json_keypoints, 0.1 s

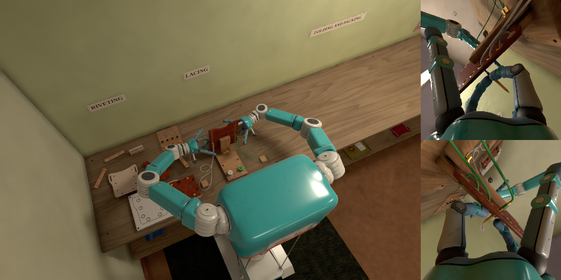R 494 -57 145, -21 97 -14, -2 14 99, 16, tips 0 -15 111, 95 0 110, 0 15 111, -96 0 108. L 499 85 146, 0 -99 -15, -1 15 -99, 0, tips 0 6 111, 91 0 113, 0 -6 111, -92 0 112. Base. Camera -244 330 1379, 51 -17 -84, -40 -92 -5
{"right": {"points": [518.5, -173.2, 162.1, 494.3, -59.5, 127.3, 493.4, -54.5, 163.0], "thumb": [0.0, -14.6, 111.4], "index": [95.0, 0.0, 109.7], "middle": [0.0, 15.0, 111.3], "ring": [-96.5, 0.0, 108.3]}, "left": {"points": [498.8, 203.4, 163.8, 498.9, 86.2, 136.2, 499.1, 83.3, 156.0], "thumb": [0.0, 6.4, 111.0], "index": [90.7, 0.0, 113.3], "middle": [0.0, -6.5, 111.5], "ring": [-91.9, 0.0, 112.4]}, "base": [0.0, 0.0, 0.000]}

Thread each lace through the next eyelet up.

{"right": {"points": [518.5, -173.3, 162.1, 494.3, -58.9, 132.1, 493.7, -55.2, 158.2], "thumb": [0.0, -9.5, 111.4], "index": [96.3, 0.0, 109.0], "middle": [0.0, 10.0, 111.3], "ring": [-95.9, 0.0, 108.7]}, "left": {"points": [498.9, 203.5, 163.8, 499.0, 86.3, 136.0, 499.1, 83.3, 156.2], "thumb": [0.0, 5.1, 110.2], "index": [93.0, 0.0, 111.3], "middle": [0.0, -3.8, 109.5], "ring": [-92.1, 0.0, 112.2]}, "base": [0.2, 0.0, 0.000]}
